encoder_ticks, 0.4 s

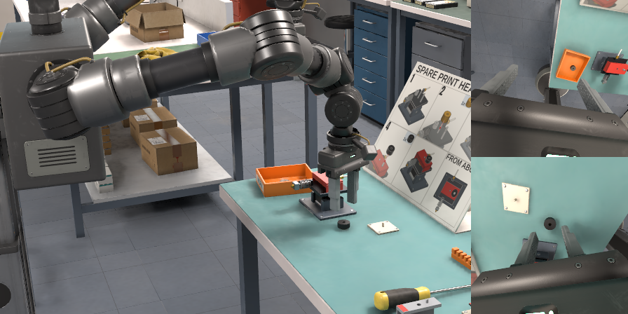R joints 106 12 -128 75 -60 24 -146, 619 -180 63, 0 0 -100, -87 -50 0, 44. L joints 125 11 -128 69 -75 42 142, 620 204 260, 0 0 -100, 0 -100 0, 110. Torso joints 746. Camera 97 -1634 712, 19 92 -33, 98 -21 -5
3254,2185,591,2902,1367,2319,390,44,3469,2175,589,2835,1198,2530,3664,110,746

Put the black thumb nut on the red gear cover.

3244,2181,580,2896,1380,2317,359,44,3468,2175,589,2834,1198,2530,3664,110,746
